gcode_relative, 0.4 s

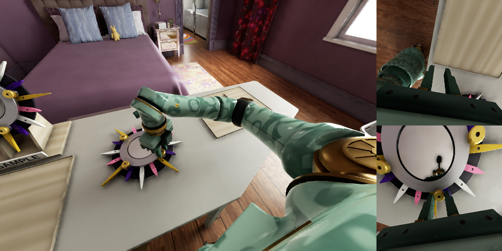R 486 -135 52, 0 0 -100, 45 -89 0, 24. L 414 277 163, -1 0 -100, 96 -27 -1, 24. Base. Head -37 46. Camera 210 -48 468, 55 -42 -72, -60 -80 0

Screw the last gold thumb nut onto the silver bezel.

T1 G91 G1 X0.0 Y0.0 Z0.0 A-0.2 B0.2 C-0.1 S34.4
